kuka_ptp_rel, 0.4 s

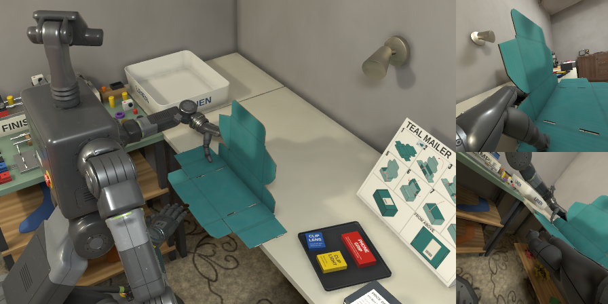R joints -1 44 -71 122 -36 -35 57, 196 -27 692, 24 24 -94, 66 67 34, 43, tips 54 91 68, 27 144 97, 4 153 102, -17 145 98, -38 123 85. L joints 29 18 -6 64 90 -77 -56, 506 139 783, -12 -66 -75, -60 65 -47, 76, tips 23 -3 123, 21 -94 125, 4 -94 125, -12 -95 122, -28 -95 107. Torso joints 285. Base. Camera -191 -1135 1894, 39 69 -60, 86 -51 -2

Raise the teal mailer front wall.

R: PTP_REL {A1 0.81, A2 -13.25, A3 -0.91, A4 -8.97, A5 -1.68, A6 -4.74, A7 -1.44}
R: GRIP(42.7)
L: PTP_REL {A1 0.00, A2 0.01, A3 0.00, A4 0.07, A5 0.00, A6 0.00, A7 0.06}
L: GRIP(89.9)
